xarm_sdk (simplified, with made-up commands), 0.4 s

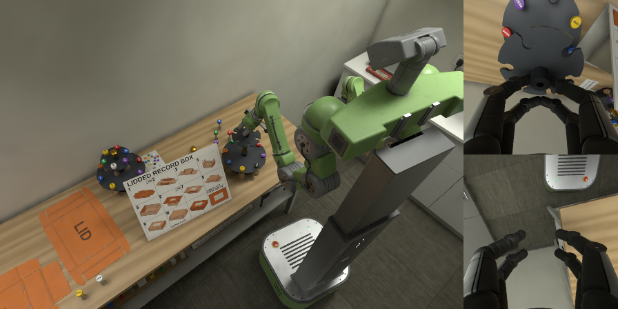R 373 -265 148, 0 0 -100, 0 100 0, 46, tips 18 -31 146, 18 31 147, -18 31 147, -18 -31 147. L 445 254 258, 36 16 -92, -42 91 -1, 21, tips 18 17 146, 18 -20 146, -18 -5 142, -18 5 141. Base. Camera -383 772 1324, 54 -30 -79, -44 -90 4
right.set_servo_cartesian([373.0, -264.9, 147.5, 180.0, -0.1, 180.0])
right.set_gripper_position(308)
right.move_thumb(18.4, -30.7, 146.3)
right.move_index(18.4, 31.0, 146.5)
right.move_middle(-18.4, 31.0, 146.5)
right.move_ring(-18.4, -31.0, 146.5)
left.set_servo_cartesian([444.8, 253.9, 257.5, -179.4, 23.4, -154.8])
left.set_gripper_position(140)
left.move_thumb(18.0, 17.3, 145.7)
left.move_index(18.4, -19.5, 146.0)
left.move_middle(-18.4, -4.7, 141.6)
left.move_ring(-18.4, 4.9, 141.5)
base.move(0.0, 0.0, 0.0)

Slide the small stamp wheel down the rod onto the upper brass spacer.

right.set_servo_cartesian([372.9, -264.8, 147.5, 180.0, -0.1, 180.0])
right.set_gripper_position(311)
right.move_thumb(18.4, -30.9, 146.3)
right.move_index(18.4, 31.4, 146.6)
right.move_middle(-18.4, 31.4, 146.6)
right.move_ring(-18.4, -31.4, 146.6)
left.set_servo_cartesian([444.0, 253.1, 247.4, -179.4, 23.3, -154.8])
left.set_gripper_position(43)
left.move_thumb(18.1, -12.2, 129.9)
left.move_index(18.4, 23.7, 120.9)
left.move_middle(-18.4, 22.2, 124.4)
left.move_ring(-18.4, -21.9, 124.3)
